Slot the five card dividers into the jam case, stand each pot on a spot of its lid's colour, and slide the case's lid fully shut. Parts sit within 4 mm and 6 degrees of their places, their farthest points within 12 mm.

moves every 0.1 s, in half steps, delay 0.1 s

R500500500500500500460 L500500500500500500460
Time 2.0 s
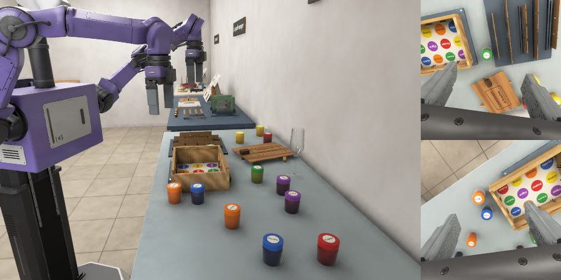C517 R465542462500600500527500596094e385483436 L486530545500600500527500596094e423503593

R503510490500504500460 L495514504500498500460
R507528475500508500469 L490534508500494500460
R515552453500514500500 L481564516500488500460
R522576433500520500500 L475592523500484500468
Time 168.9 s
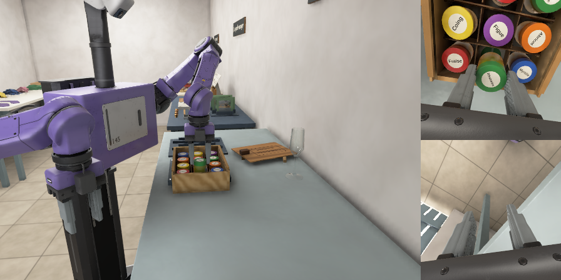C517 R436584378500600500563500577046e355547368 L493589469500600500600500510043e500498544

L501536502
L501534502
L500528500
L498524501
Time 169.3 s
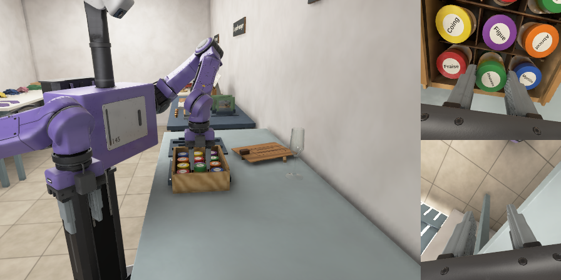C517 R436584378500600500563500577046e355547368 L493594469500600500600500510043e502500542

L500520500
L500514500
L500508500
hold
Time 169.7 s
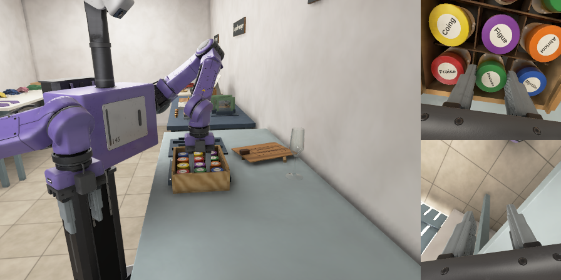C517 R436584378500600500563500577046e355547368 L493597469500600500600500510043e502501541

hold
hold
L500500500500500500503
hold
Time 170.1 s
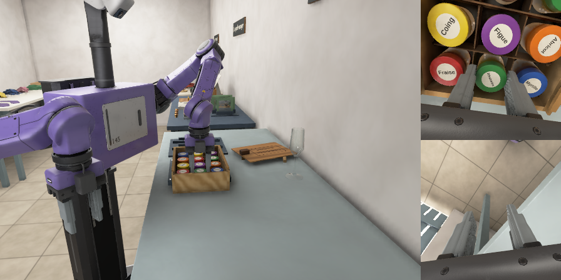C517 R436584378500600500563500577046e355547368 L493598469500600500600500510046e502501541

L500480500e498500512
L500446500e489488526
L501426502e483482533
L502428506
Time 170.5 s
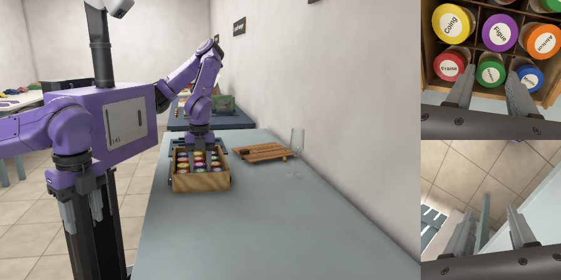C517 R436584378500600500563500577046e355547368 L493593469500600500600500510046e502500543

L512448519500498500505
L527472541500494500500
L547488567500492500500
L562496594500488500500e495524604
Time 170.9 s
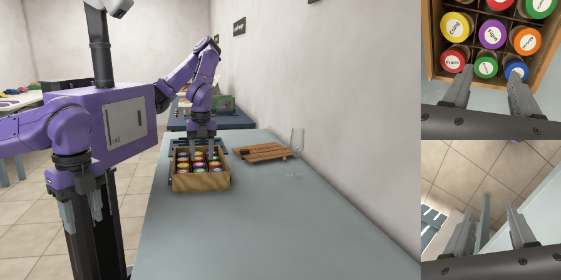C517 R436585377500600500563500577046e355547368 L496585474500600500599500512051e499498552

L573500611500488500500e493538620
L579500619500486500500e487548626
L581502620502486499500e479554623
L582502622502486499500e472562617
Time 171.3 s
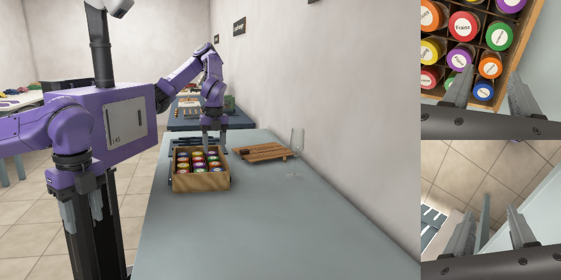C517 R436584378500600500563500577046e355547368 L508585492500600499598500519051e497505572

L582502622502484499500e467568611
L582500622502484499500e465578605
L580502623503484501500e468600597
L582502622503486501500e471616587
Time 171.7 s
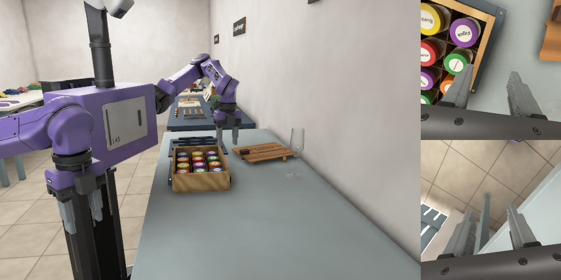C517 R436584378500600500563500577046e355547368 L519585509500600499596500527051e493513586

L582504622503486501500e473622571
L582502622502486499500e470612558
L573514611502486499500
L560534590504488498500
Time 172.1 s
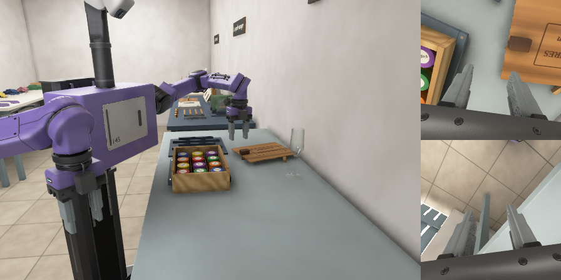C517 R436584378500600500563500577046e355547368 L532585527500600499594501534051e488532598

L541550563504492498500
L523558536
L511548517
hold
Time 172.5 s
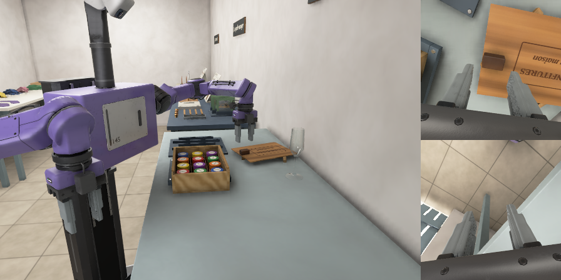C517 R436584378500600500563500577046e355547368 L538593537500600500593500538051e485542602

L501514502
hold
hold
hold
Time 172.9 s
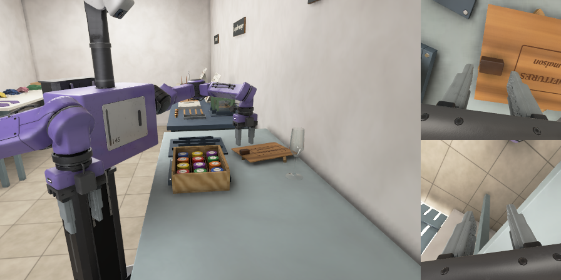C517 R436584378500600500563500577046e355547368 L538595538500600500593500538051e485542602

L500512500
L500524500
L500536500501500502500
L500540500
L500540500
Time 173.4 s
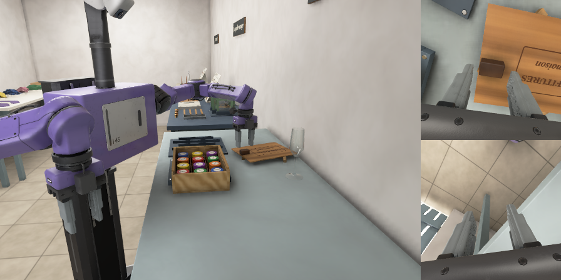C517 R436584378500600500563500577046e355547368 L538599538500600500593500538051e485542602

L500538500
L500526500
hold
L500506500
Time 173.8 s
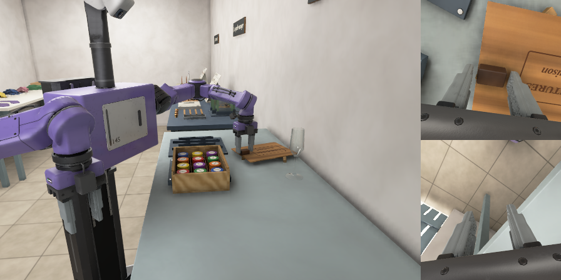C517 R436584378500600500563500577046e355547368 L538604538499600500593501538051e485543602

L500502500500500500460
L500500500500500500460
L500500500500500500460
L500500500500500500490
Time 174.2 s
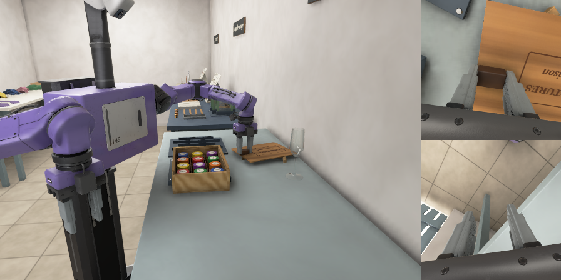C517 R436584378500600500563500577046e355547368 L538605538499600500593501538038e485543602

L500500500500500500490
L500500500500500500490
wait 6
Le501506502
hold
hold
L500484500
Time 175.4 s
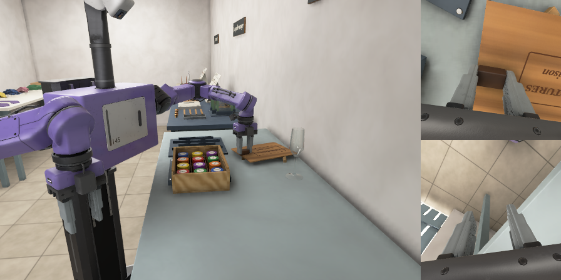C517 R436584378500600500563500577046e355548368 L538605538499600500593500538038e485543602

L500462500
L500438496
L497420493502498499500e506488498
Re496494502 L492412475502492499500e516480491
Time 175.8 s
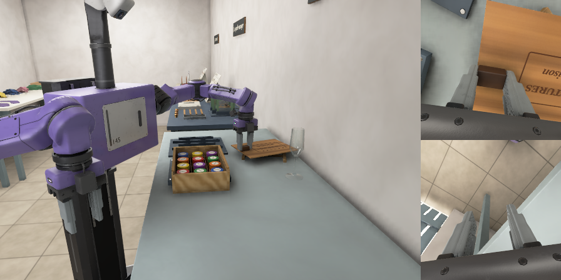C517 R436584378500600500563500577046e355548368 L538599537499600500593501538038e485543602

L486412454502486499500e526466479
L478426425500480500500e538448465
L470444400500474500500e544432454
L462466381499468498500
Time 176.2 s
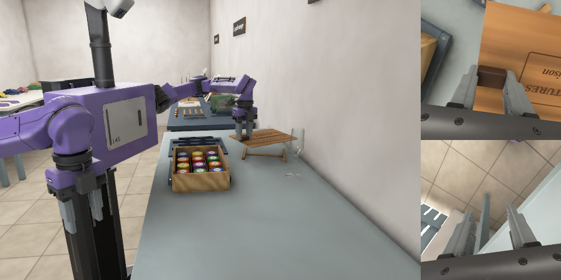C517 R436584378500600500563500577046e355547368 L536586530499600501589500545038e488538599

L460482370499464498500
L457492362497462499500
L456498360497460499500
L455500358497460499500e548430390
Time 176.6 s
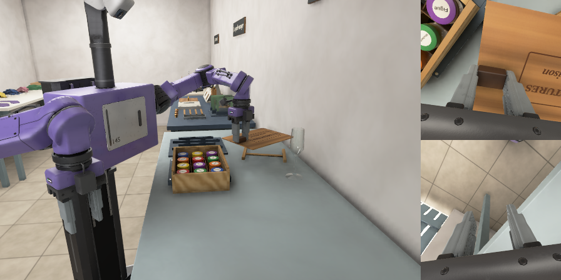C517 R436584378500600500563500577046e355547368 L529582506500600501577500564038e499522584

L455500358497460499500e542438381
L454500357497460499500e536444375
L454502357497460499500e526448368
L454500357497460499500e518454363
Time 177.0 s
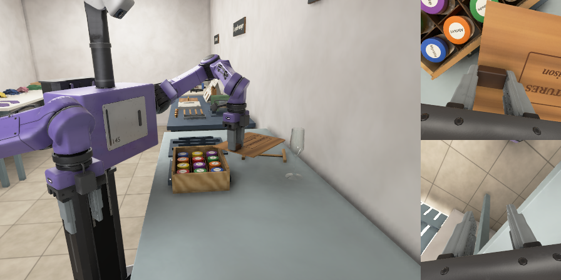C517 R436584378500600500563500577046e355547368 L523582484500600501561500579038e505512565

L456500356498460501500e510460360
L456500356497460499500e501468359
L456500356497460499500e492476359
L456500356497460499500e482484360
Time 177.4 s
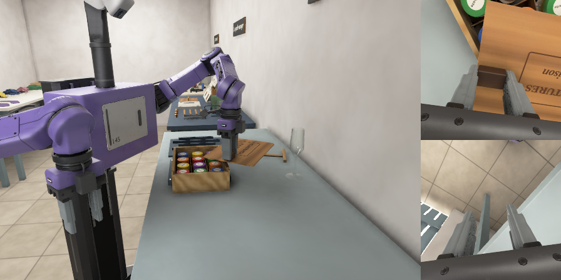C517 R436584378500600500563500577046e355547368 L516582461500600500542500591038e507507542

L456500356497462499500e473490360
L457500358497460499500e465498361
L457500358497460499500e457506364
L457500358497460499500e449516365
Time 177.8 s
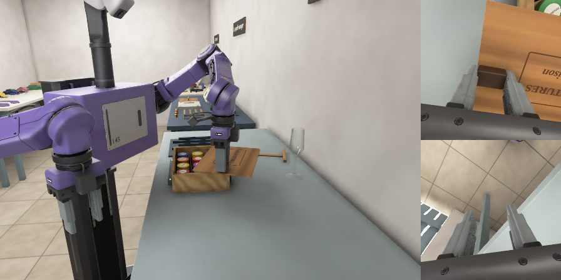C517 R436584378500600500563500577046e355547368 L509582439500600500522500598038e502506520

L457500358497460499500e444528367
L458500360497462499500e443544372
L460502365497464499500e439556378
L467510388497470499500
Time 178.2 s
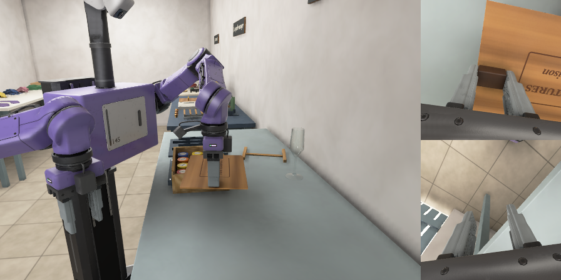C517 R436584377500600500563500577046e355547368 L502583416500600500501500600038e494512499

L477518417497476499500
L488518449
L496512476
hold
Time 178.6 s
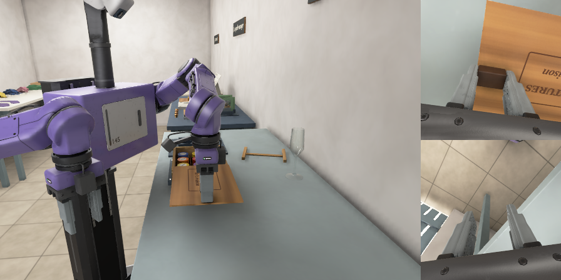C517 R436584377500600500563500577046e355547368 L499585405500600499491501600038e487518489

hold
hold
hold
hold
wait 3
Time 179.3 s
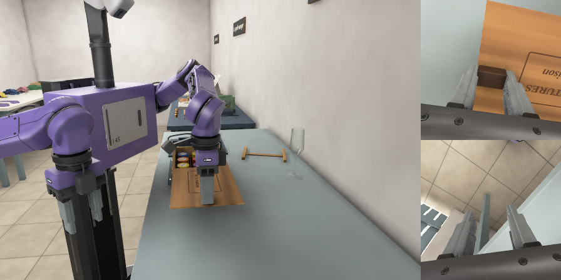C517 R436584378500600500563500577046e355547368 L499586405500600498490502600038e487518489

L502508504
L502518504
L500526506
L500528506
L499520509499500498500
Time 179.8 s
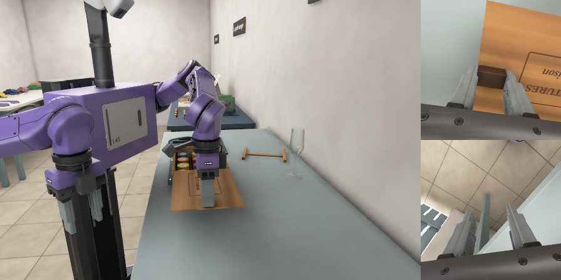C517 R436584378500600500563500577046e355547368 L499588406500600498490502600038e488519489

L499512513
L498504520
L497502525
L498502531
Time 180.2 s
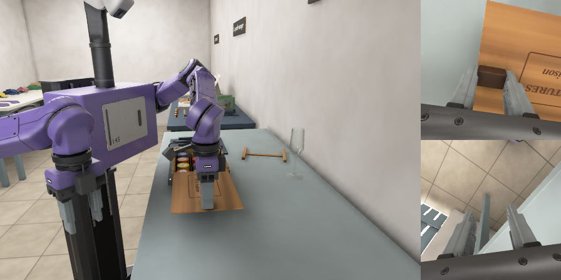C517 R436584377500600500563500577046e355547368 L499590408500600499490501599038e489518490

L498500538e520474533
L497502551500500500500e524470544
L494502565502500499500e526464554
L493502578
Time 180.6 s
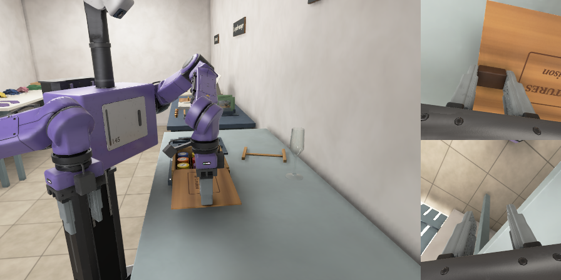C517 R436585377500600500563500577046e355547368 L498591414501600499490501599038e491514495

L491502590
L492500596
L491500601e521458578
L492500603e520464580
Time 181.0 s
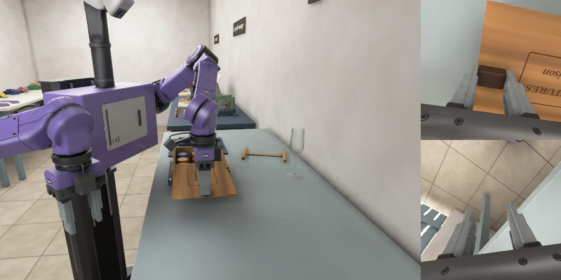C517 R436585377500600500563500577046e354547368 L497591429501600499490501599038e496505508

L490500603
L490500603
L490500603
L490500603e507476581
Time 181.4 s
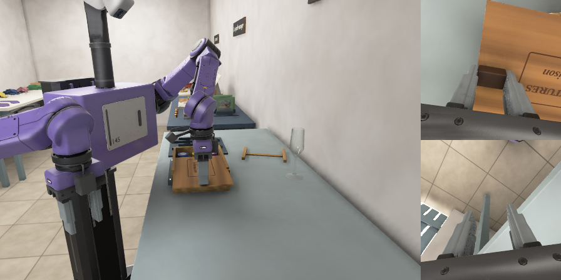C517 R436585377500600500563500577046e355547368 L495591445501600498490502599038e498500522

L491500601e505480582
L492500587e503486572
L493500572
L495500552
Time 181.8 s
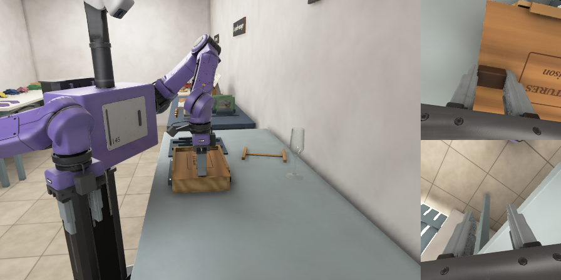C517 R436584378500600500563500577046e355547368 L494591458501600499490501599038e498497532

L495500536
L498500527
L497500525
L499500524
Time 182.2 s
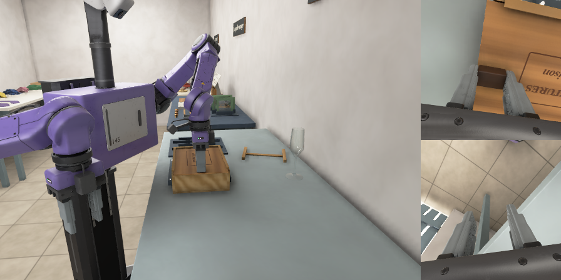C517 R436584377500600500563500577046e355547368 L493591464501600499490501599038e498496538

L498500522
hold
L500502515
hold
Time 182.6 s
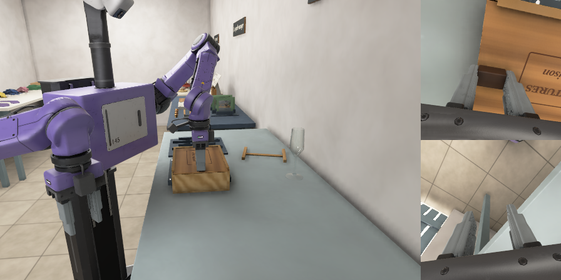C517 R436585377500600500563500577046e354547368 L493591465501600499490502599038e498495541

hold
hold
L500502511
L499502509503500501516
hold
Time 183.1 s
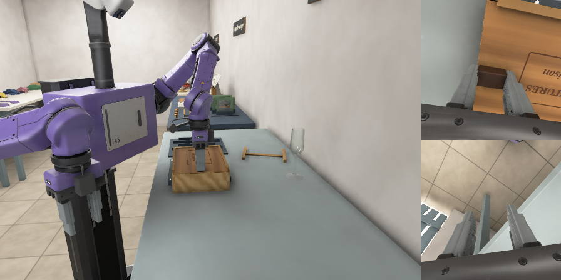C517 R436585377500600500563500577046e354547368 L493591466501600499490502599038e498495541

hold
hold
L500498496
L501484497
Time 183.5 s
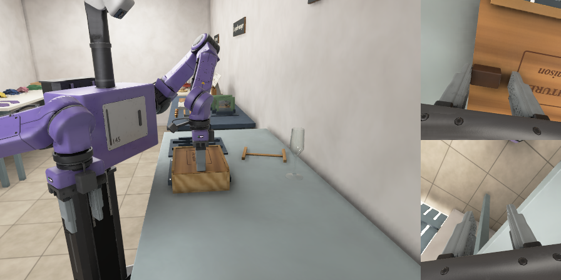C517 R436584378500600500563500578046e355547368 L493591467500600499490501599054e498495541

L500464500e493492514
L500438500e486486523
L500418500e482482529
L500410500e475478530
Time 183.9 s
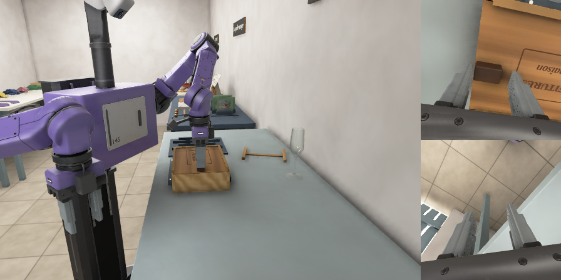C517 R436584378500600500563500577046e355547368 L493585467500600499490501599054e496494543

L500410500e476480525
L500426500e480484519
L500444500e484488513
L499466503e490492506
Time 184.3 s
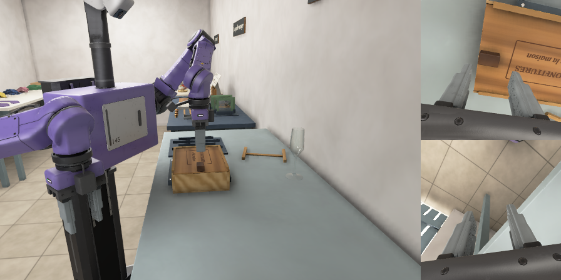C517 R436584378500600500563500577046e355547368 L493573467500600499490501599054e493491547

Le494496502
hold
hold
L500500500
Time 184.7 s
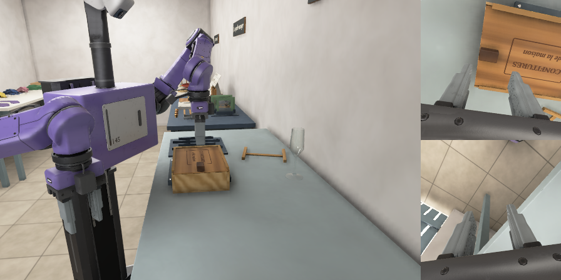C517 R436584378500600500563500577046e355547368 L493568467500600500490500600054e492490548

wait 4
L499502498
hold
hold
L500500500
hold
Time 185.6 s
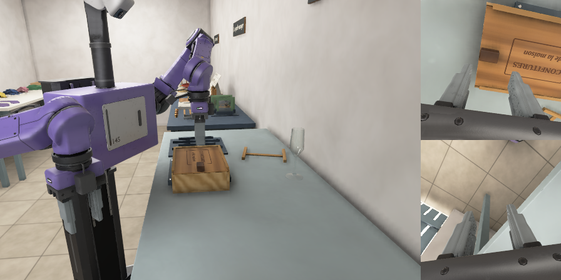C517 R436584378500600500563500577046e355547368 L493569466500600500490500600054e492490547

hold
hold
hold
hold
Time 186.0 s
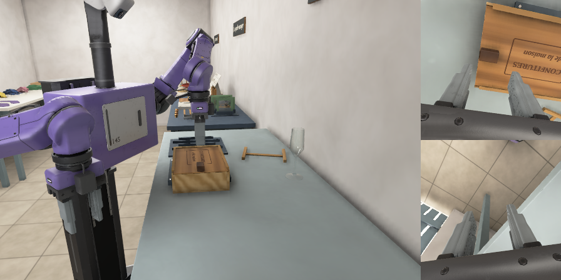C517 R436584378500600500563500577046e355547368 L493569467500600500490500600054e492490547

hold
hold
hold
hold
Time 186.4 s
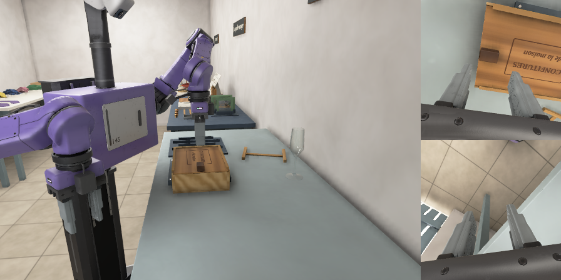C517 R436584378500600500563500577046e355547368 L493569467500600500490500600054e492490547

done
